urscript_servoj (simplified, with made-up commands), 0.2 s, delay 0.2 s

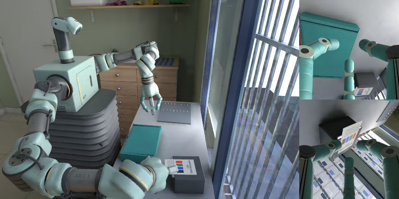R joints 68 67 -59 70 -81 96 77, 536 -394 136, 23 75 -62, 19 59 78, 30, tips 0 -23 146, 20 12 146, -20 11 146. L joints 104 13 -93 106 -118 105 104, 449 -10 150, 14 -1 -99, 71 69 10, 39, tips 0 28 147, 24 -14 146, -24 -14 146. Torso joints 263. Base. Camera 572 -857 626, -14 89 -44, 99 15 -2
right: servoj([1.1824, 1.1709, -1.0334, 1.2250, -1.4187, 1.6820, 1.3411])
right: rq_move(202)
right: set_thumb([0.000, -0.023, 0.146])
right: set_index([0.020, 0.012, 0.146])
right: set_middle([-0.020, 0.011, 0.146])
left: servoj([1.8226, 0.2253, -1.6236, 1.8459, -2.0517, 1.8269, 1.8081])
left: rq_move(185)
left: set_thumb([0.000, 0.028, 0.147])
left: set_index([0.024, -0.014, 0.146])
left: set_middle([-0.024, -0.014, 0.146])
set_torso([0.263])
set_base([0.000, 0.000, 0.0000])

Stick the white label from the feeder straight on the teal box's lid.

right: servoj([1.1813, 1.1719, -1.0342, 1.2179, -1.4175, 1.6859, 1.3331])
right: rq_move(200)
left: servoj([1.8230, 0.2175, -1.6237, 1.8409, -2.0516, 1.8280, 1.8092])
left: rq_move(184)
left: set_thumb([0.000, 0.027, 0.146])
left: set_middle([-0.024, -0.014, 0.147])
set_base([0.000, 0.002, -0.0005])
